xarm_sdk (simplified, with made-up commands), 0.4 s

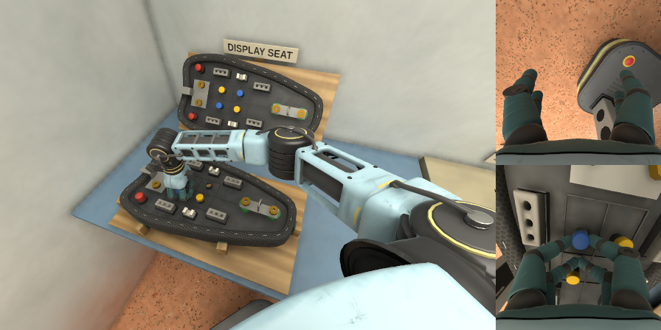R 532 -26 881, 2 1 -100, 78 -63 1, 16, tips 18 -13 129, 19 19 130, -19 4 127, -19 -5 127. L 62 318 485, 0 0 -100, 48 -88 0, 112, tips 19 66 131, 19 -66 131, -19 -66 131, -19 66 131. Base. Head -29 50. Camera 115 -36 1451, 57 -31 -76, -48 -88 0
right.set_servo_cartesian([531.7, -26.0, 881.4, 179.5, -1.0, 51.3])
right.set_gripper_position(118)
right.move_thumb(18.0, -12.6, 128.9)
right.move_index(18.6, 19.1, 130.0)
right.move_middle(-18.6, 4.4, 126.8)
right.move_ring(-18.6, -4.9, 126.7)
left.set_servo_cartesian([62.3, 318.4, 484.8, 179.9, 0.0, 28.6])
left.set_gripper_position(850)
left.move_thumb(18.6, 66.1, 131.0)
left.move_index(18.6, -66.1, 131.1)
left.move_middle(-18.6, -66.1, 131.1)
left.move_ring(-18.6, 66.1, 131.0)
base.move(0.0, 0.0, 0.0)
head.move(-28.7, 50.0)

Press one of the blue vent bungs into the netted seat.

right.set_servo_cartesian([532.2, -26.4, 883.3, 179.9, 0.1, 51.4])
right.set_gripper_position(105)
right.move_thumb(18.0, -14.9, 129.0)
right.move_index(18.6, 21.2, 130.0)
right.move_middle(-18.6, 6.5, 126.8)
right.move_ring(-18.6, -7.0, 126.7)
left.set_servo_cartesian([63.4, 318.6, 484.7, 180.0, 0.1, 28.6])
base.move(-0.1, 0.0, 0.0)
